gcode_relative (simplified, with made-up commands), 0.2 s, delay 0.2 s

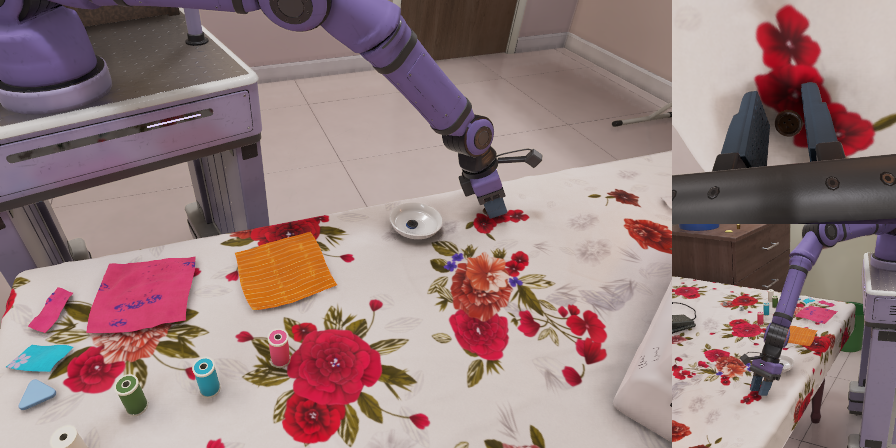R 688 652 20, 24 39 -89, 85 -53 0, 29. Camera 1219 -46 639, -67 39 -64, 50 87 0

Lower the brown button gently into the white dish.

G91 G1 X-0.1 Y0.0 Z6.7 A0.0 B0.0 C0.0 S19.3
